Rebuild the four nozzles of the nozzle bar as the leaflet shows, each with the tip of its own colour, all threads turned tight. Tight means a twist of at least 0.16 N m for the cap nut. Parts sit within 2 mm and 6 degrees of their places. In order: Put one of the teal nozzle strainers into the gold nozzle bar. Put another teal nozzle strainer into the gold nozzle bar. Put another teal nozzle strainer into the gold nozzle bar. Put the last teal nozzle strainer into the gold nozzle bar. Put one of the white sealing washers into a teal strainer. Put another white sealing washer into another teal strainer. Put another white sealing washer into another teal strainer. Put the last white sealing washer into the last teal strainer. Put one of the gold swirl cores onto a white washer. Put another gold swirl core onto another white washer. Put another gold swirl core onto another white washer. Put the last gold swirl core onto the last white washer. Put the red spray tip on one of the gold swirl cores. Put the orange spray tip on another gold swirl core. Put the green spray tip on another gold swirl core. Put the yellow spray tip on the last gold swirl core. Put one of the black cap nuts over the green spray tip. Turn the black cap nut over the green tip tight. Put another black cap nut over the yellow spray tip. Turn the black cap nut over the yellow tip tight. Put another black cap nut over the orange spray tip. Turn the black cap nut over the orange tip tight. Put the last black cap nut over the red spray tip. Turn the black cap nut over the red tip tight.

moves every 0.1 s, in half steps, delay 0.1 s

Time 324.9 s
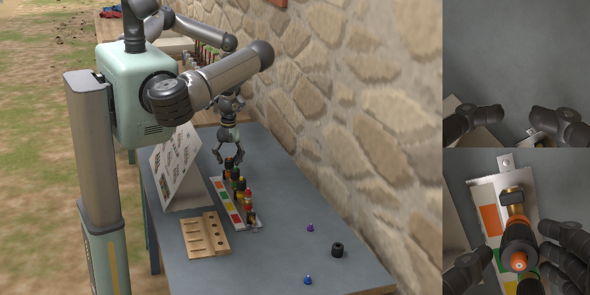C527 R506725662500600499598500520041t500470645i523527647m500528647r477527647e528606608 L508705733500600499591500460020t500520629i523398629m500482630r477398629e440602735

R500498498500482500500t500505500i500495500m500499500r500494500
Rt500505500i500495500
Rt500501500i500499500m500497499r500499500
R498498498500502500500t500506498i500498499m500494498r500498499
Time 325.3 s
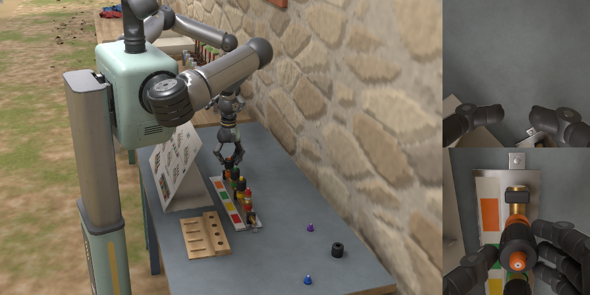C527 R506725662500600499594500534035t500475645i523522647m500527647r477522647e526604609 L508705733500600499591500460020t500520629i523398629m500482630r477398629e440602735

R498498498500520500500t500512496i500495498m500490498r500495498
R496498498500544500500t500515494i500493497m500489497r500493497
R498498498502570498500t500513495i500495498r500495498
R498498498502592498500t500512496i500496499m500486497r500496499
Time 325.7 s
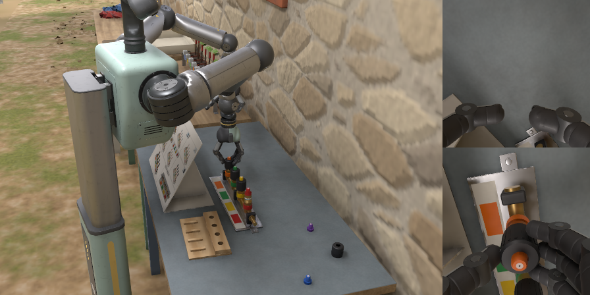C527 R506725662500600499599500511030t500479644i523517645m500527647r477517645e527606609 L508705733500600499591500460020t500520629i523398629m500482630r477398629e440602735

R500498498500602498500t500510497
R500498498500604498500m500486497
R500498498502606498500t500509498
R500498498502604498500t500508498i500500501m500487497r500500501
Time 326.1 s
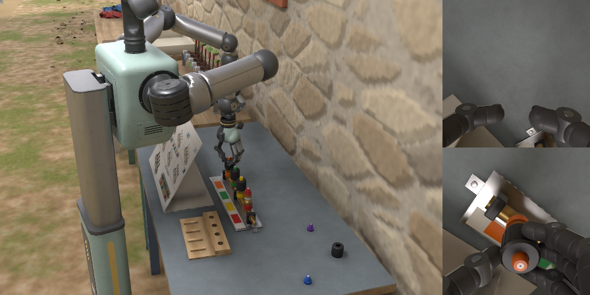C527 R506726663501600499579499439030t500479644i523515644m500527647r477514644e531613606 L508705733500600499591500460020t500520629i523398629m500482630r477398629e440602735

R498498498500606500500t500507498i500501501m500489497r500501501
R498498498500606500500t500506498m500490498r500502501
R498498498502606498500t500505499i500502501
R498498498502604498500t500504499m500491498r500502501e502512498 Le504502499
